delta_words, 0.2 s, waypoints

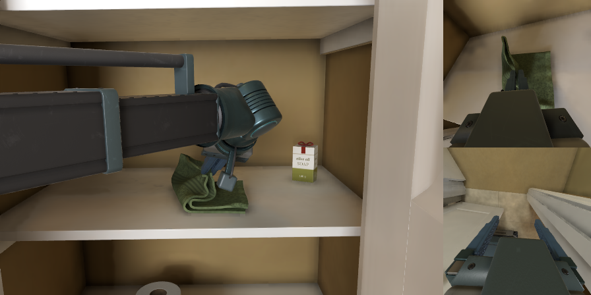R 362 281 -299, 0 100 0, 0 0 -100, 80. L -27 175 700, -30 55 78, 95 23 20, 5. Camera 1065, 0 18 98, 100 1 0

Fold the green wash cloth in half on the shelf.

R right 0 tipaway 0 L right 15 up 1 near 21 tipnear 1 cw 9 tipleft 3 close 5
